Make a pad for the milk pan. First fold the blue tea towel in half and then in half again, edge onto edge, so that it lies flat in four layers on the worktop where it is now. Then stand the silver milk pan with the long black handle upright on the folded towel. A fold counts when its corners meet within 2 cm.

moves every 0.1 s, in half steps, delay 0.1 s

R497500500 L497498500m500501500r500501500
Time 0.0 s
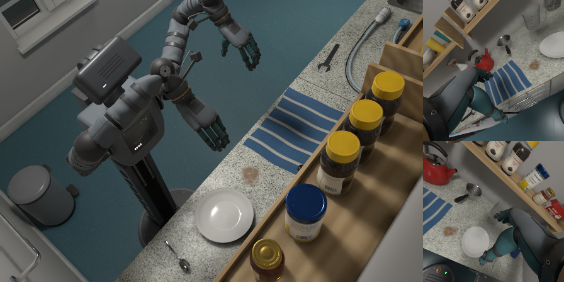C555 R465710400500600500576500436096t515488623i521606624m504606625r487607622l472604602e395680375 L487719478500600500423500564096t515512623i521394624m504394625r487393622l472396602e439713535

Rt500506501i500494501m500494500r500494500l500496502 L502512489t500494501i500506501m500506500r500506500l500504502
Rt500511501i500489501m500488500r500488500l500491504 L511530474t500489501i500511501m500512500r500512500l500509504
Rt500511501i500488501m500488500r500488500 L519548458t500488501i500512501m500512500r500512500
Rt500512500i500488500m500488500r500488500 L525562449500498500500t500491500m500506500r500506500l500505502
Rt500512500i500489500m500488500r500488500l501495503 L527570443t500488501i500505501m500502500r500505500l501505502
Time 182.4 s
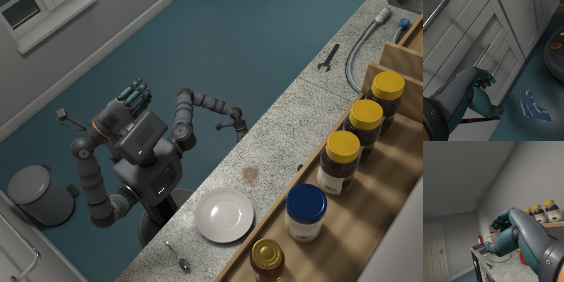C555 R417686426545513588568430476040t515519624i521574626m504574625r487576622l473577609e375761365 L482906505500600499464501593060t515491625i521415626m504416625r487415621l472413609e420827539

R497538500e501540502 L499538498e498540501
R496538498e501538502 L499538498e500540500
R496538501e501538502 L500536500e500538500
R497534500e501536504 L498532501e498536501
R497528500e501532512 L498526501e497532500
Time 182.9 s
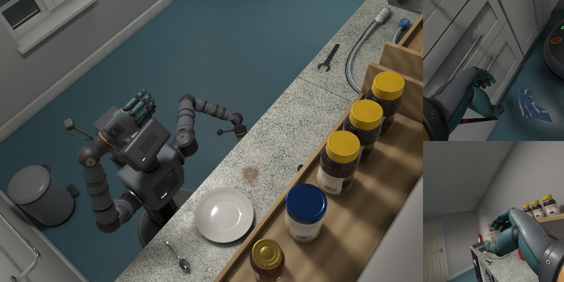C555 R417697426545513588568430476040t515519624i521574626m504574625r487576622l473577609e375772365 L482917505500600499464501593060t515491625i521415626m504416625r487415621l472413609e420839539

R497522500e500524510 L499520498e498526501
R496514501e499516506 L499514498
Re500508500 L498508501
R496502498
hold
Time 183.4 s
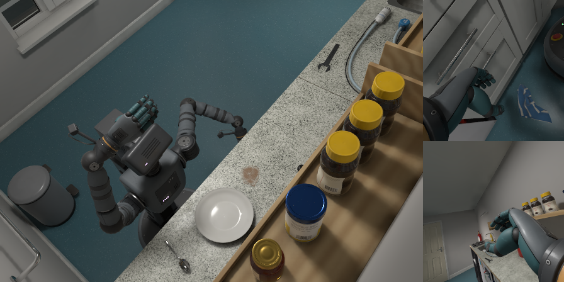C555 R417702426545513588568430476040t515519624i521574626m504574625r487576622l473577609e375777367 L482922505500600499464501593060t515491625i521415626m504416625r487415621l472413609e420844539

hold
L499500498
hold
R497502500 L499502498
R497508500e500508500 L500506500e500506500
R497516500e501516502 L500514500e500514500
R497522500e501522502 L498520501e498522501
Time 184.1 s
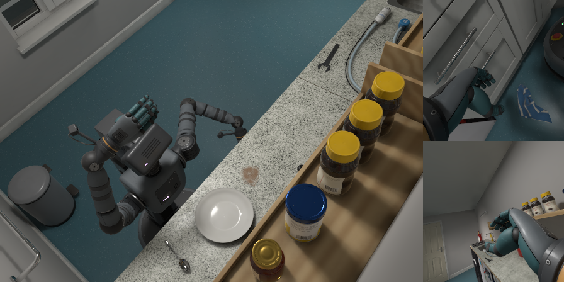C555 R417703426545513588568430476040t515519624i521574626m504574625r487576622l473577609e375778366 L482923505500600499464501593060t515491625i521415626m504416625r487415621l472413609e420845539

R497528500e501528502 L497528500e497530500
R497536500e500536500 L500536500e500536500
R496542498e499542496 L500542500e500540500
R497548500e500546490 L499546498e502544499
R497546500e500544493 L499544498e500542500
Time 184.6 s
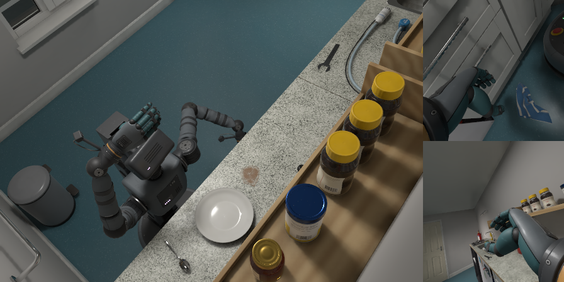C555 R417712426545513588568430476040t515519624i521574626m504574625r487576622l473577609e375787366 L482932505500600499464501593060t515491625i521415626m504416625r487415621l472413609e420854539

R497544500e500542497 L500542500e500540500
R497540500e500540500 L498540501e500540500
R496538498e500540500 L499538498e500540500
R496536498e500538503 L499534498e498538501
R497538500e501540502 L500536500e500538500
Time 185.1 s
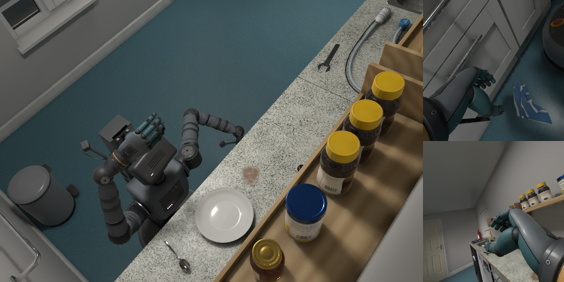C555 R417724426545513588568430476040t515519624i521574626m504574625r487576622l473577609e375798365 L482944505500600499464501593060t515491625i521415626m504416625r487415621l472413609e420865539

R498542501e502540499 L498540501e500540500
R497540500e500540500 L500540500e500540500
R496536498e500538503 L500536500e500538500
R497536500e500538503 L500534500e498538501
R497540500e502540499 L499540498e500540500
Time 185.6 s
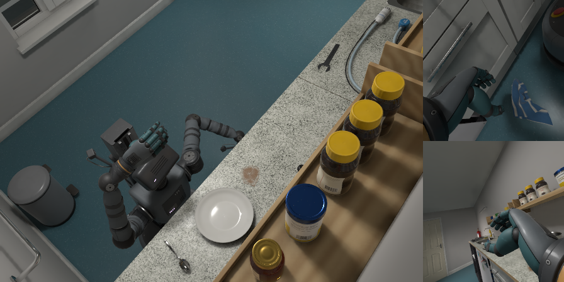C555 R417735426545513588568430476040t515519624i521574626m504574625r487576622l473577609e375809365 L482955505500600499464501593060t515491625i521415626m504416625r487415621l472413609e420876539

R497540500e502540499 L499540498e500540500
R497538500e500540500 L500538500e500538500
R497538500e500538500 L498536501e498538501
R497538500e500538500 L498536501e498538501
R497538500e501538502 L500536500e500538500
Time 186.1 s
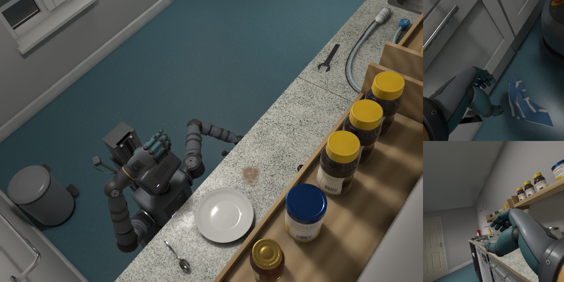C555 R417746426545513588568430476040t515519624i521574626m504574625r487576622l473577609e375820365 L482966505500600499464501593060t515491625i521415626m504416625r487415621l472413609e420887539

R497536500e500538503 L500536500e500538500
R497540500e500540500 L499538498e500538500
R497540500e500540500 L499538498e500538500
R498538497e500540500 L500538500e500540500
R497538500e500540500 L500538500e500540500
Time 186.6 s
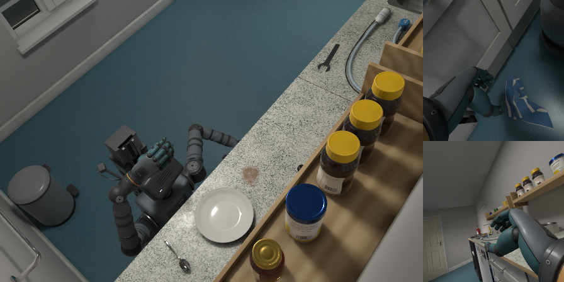C555 R417757426545513588568430476040t515519624i521574626m504574625r487576622l473577609e375831365 L482977505500600499464501593060t515491625i521415626m504416625r487415621l472413609e420898539

R497540500e502540499 L500540500e500540500
R497540500e500540500 L500538500e500538500
R497536500e500538503 L500536500e498538501
R497536500e501538502 L500536500e497538500
R497538500e500538500 L500536500e498538501
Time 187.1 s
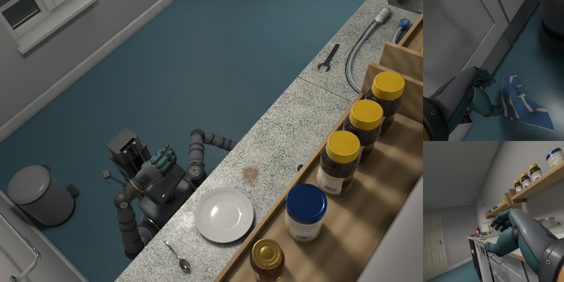C555 R417768426545513588568430476040t515519624i521574626m504574625r487576622l473577609e375842365 L482987505500600499464501593060t515491625i521415626m504416625r487415621l472413609e420909539

R499538498e500540500 L497538500e498538501
R497538500e501540502 L499538498e498538501
R497538500e501538502 L500536500e500538500
R497534500e501536504 L500532500e498536501
R497526500e501532512 L500526500e496532501
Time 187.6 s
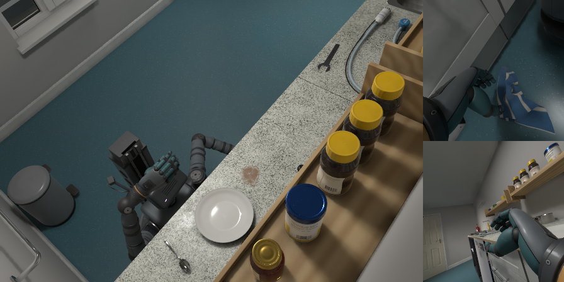C555 R417778426545513588568430476040t515519624i521574626m504574625r487576622l473577609e375853365 L482998505500600499464501593060t515491625i521415626m504416625r487415621l472413609e420920539

R498518501e500522510 L500518500e497522500
R497510500e500512503 L498510501
Re500506497
hold
R499502498
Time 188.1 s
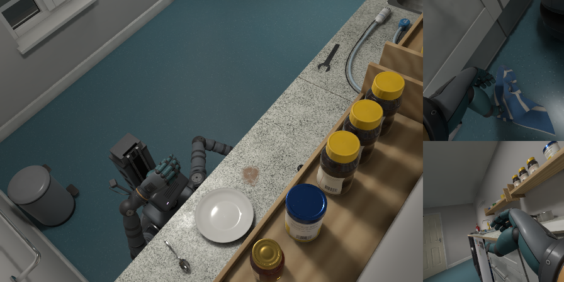C555 R417783426545513588568430476040t515519624i521574626m504574625r487576622l473577609e375858367 L482999505500600499464501593060t515491625i521415626m504416625r487415621l472413609e420925539

hold
hold
L506518491499494498500t500504500i500496500m500495500r500495500l501498500
L511536484499486498500t500510500i500490500m500490500r500490500l501494499
L511542482500484500500t500512500i500488500m500488500r500488500l500493498
L510544483500486500500l499492497
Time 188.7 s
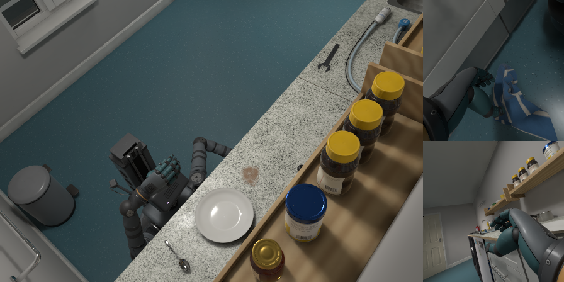C555 R417783426545513588568430476040t515519624i521574626m504574625r487576622l473577609e375858366 L484999503501600498458502591073t515497625i521409626m503409626r487408622l473409608e421927539

L509546486500488500500
L507546490502490499500
L504546495
L502546499
L500540500499500498500e486556481
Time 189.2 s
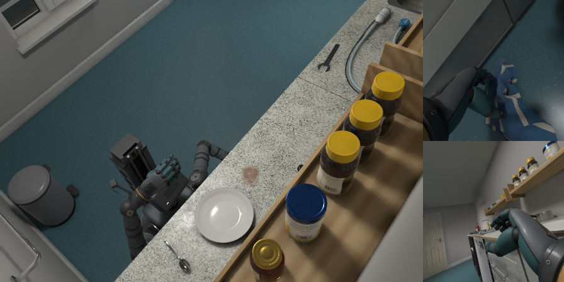C555 R417783426545513588568430476040t515519624i521574626m504574625r487576622l473577609e375858366 L486999500501600499450501587086t515504625i521403626m503403625r487403621l472402606e425933537

L500532500e472562476
L499518498r500502500l501502501e484538485
Lt500495501i500502500m501502500r500506500l501504502e494512495
Lt500490501i500505501m501503500
Lt500489501
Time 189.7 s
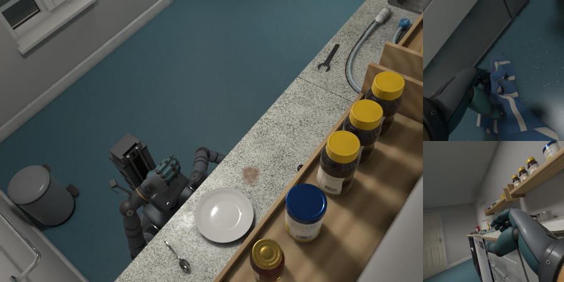C555 R417783426545513588568430476040t515519624i521574626m504574625r487576622l473577609e375858367 L486999500502600498450502587084t515503625i521404626m504404625r487405621l473405607e422944533

Lt500492501m500502500l500502501
Lt500498500r500502500
R497500500 Lt500501500l500502501
Lt500502499i500499499
L498502501t500502499
Lt500502499
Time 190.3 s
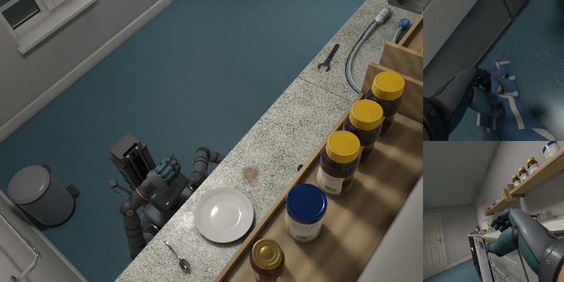C555 R417783426545513588568431476040t515519624i521574626m504574625r487576622l473577609e375858367 L486999500502600498450502587076t515497625i521407626m504406625r488409621l473408608e422944533

Lt500498500i500502500m500502500r500502501l500501501
Lt501485501i500509501m500506500r500503501l500502501
Lt501471498i500517500m500510499
Lt502461494i500522499m500512499r500503500l500502500
L499502498t503465491i500520497m500512498r500505500l500505500
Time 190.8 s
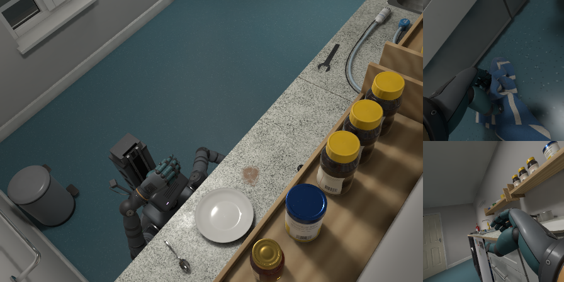C555 R417783426545513588568430476040t515519624i521574626m504574625r487576622l473577609e375858367 L486999500501600499450502587052t515482625i521417626m504414625r488412622l473410609e422944533

Lt503470489i500522495m500518498r500510500l500509500
Lt502481492i500520495m500518498r500514500l500513500
Li500516496m500515498r500516500l500516500
Lt501492497i499513497m500510499r500515500l500515500
Lt501491496i499513496m500507499r500511500l500510500
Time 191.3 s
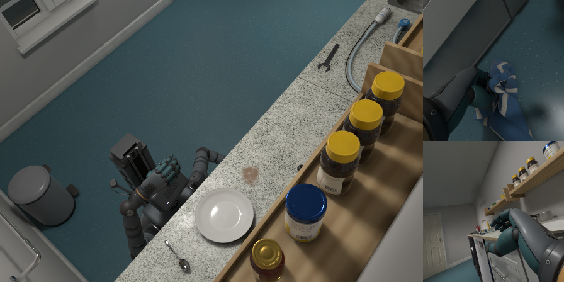C555 R417783426545513588568430476040t515519624i521574626m504574625r487576622l473577609e375858367 L486999500501600498450502587000t518450616i521438623m504436622r487429622l473428609e422944533

Lt501489495i499514496m500507499r500507500l500507500
Lt501488494i500515495m500507498r500505500l500504500
Lt501487494i500516495m500507498l500504500
Lt501486493i499517494m500508498r500504499l500503500
Lt501485493i499518494
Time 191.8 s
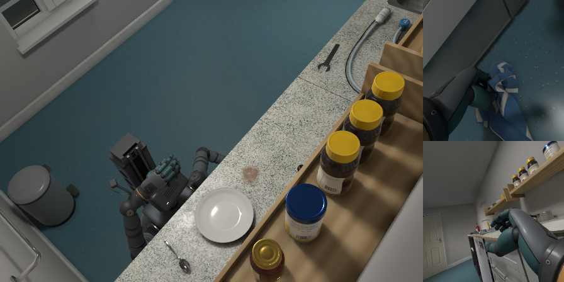C555 R417783426545513588568430476040t515519624i521574626m504574625r487576622l473577609e375858367 L486999500501600498450502587000t518451617i521438624m504440623r487440622l472438609e422944533

Lt501484492i499519493m501508497r500503500l500502500
Lm501508497r500503500l500503500
Lt501483491i499520492
Lm500509497
hold
L500496500r500502500
L500482500t501482491i499521492l500501500
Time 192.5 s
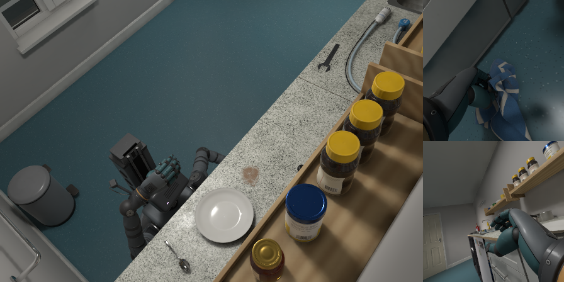C555 R417783426545513588568430476040t515519624i521574626m504574625r487576622l473577609e375858367 L486999500501600498450502587000t518451618i521438625m504442624r487444622l472442609e422944533

L500466500m501508496
L497452502i498522492m501507497r500501500l500502500
L495444504t501482490r500502500e493454518
L492442506500502500500i496523491e499444518
L489442506500506500500t501480489m500505498l500501500
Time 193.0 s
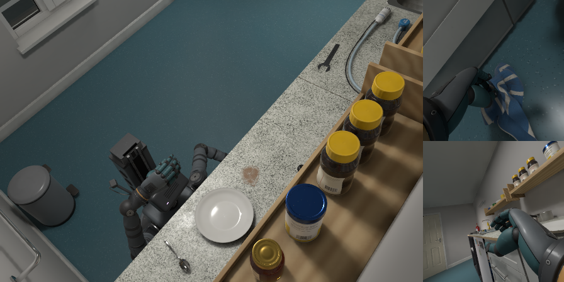C555 R417783426545513588568430476040t515519624i521574626m504574625r487576622l473577609e375858367 L485999500501600499450502587000t519450619i524438626m504447623r487446622l472444609e420937536

L488442507500506500500r500501500l500501500e490454510
L487444510501506502500i496524491e492452509
L486444511501508502500m501505498r500501500l500501500e493446508
L486444511498506501500t501480488i497525490r500501500l500501500e491452504
L487450510500506500500t502479488m501505498
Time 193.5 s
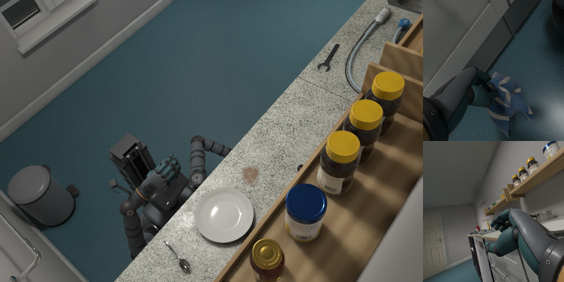C555 R417783426545513588568430476040t515519624i521574626m504574625r487576622l473577609e375858367 L482999503501600499456501590000t518450619i520437627m504448623r487448622l472446609e418922539

L490460507500506500500i501526489r500501500l500501500
L494476505
hold
L500498500m500503499r500501500l500501500
hold
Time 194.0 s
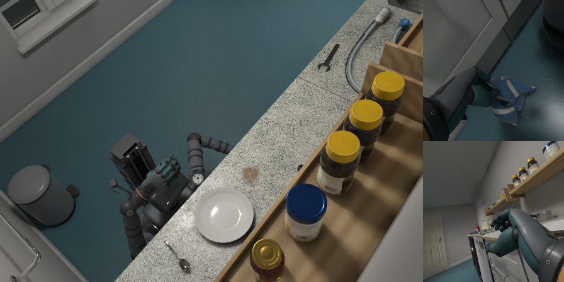C555 R417783426545513588568430476040t515519624i521574626m504574625r487576622l473577609e375858367 L479992505501600499459501591000t522449619i524437627m505452622r487449622l472447609e414917539

hold
Lm500502499
L502500499t498479488i496527489
hold
hold
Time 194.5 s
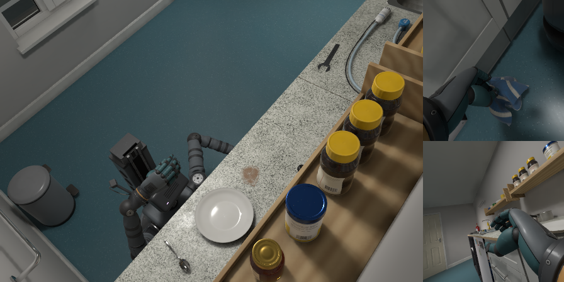C555 R417783426545513588568430476040t515519624i521574626m504574625r487576622l473577609e375858367 L480992505500600499459501591000t521449619i522437627m504453622r487450622l472448609e415917539

Lt501478487
hold
hold
hold
hold
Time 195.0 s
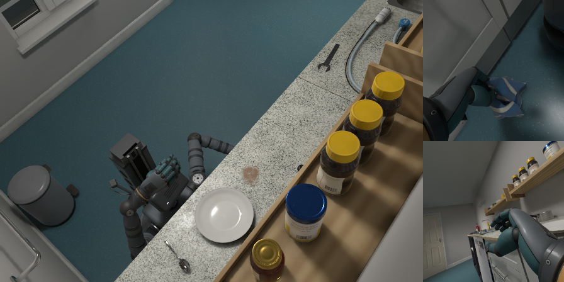C555 R417783426545513588568430476040t515519624i521574626m504574625r487576622l473577609e375858367 L480992504500600499459501591000t519449619i516437627m504453622r487450622l472448609e415917539

hold
hold
L500498500
R497496500 L500494500
R497488500e500490500 L500488500e503490500
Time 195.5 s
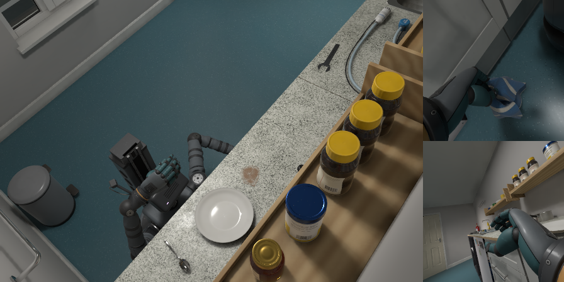C555 R417783426545513588568430476040t515519624i521574626m504574625r487576622l473577609e375858367 L480992504500600499459501591000t519449619i516437627m504453622r487450622l472448609e415917539

R497482500e500482497 L500482500e503482500
R499478498e499476496 L500478500e503476500
R499472498e500472497 L500472500e500470500
R497464500e502464499 L500464500e500464500
R497458500e500460500 L500458500e500460500
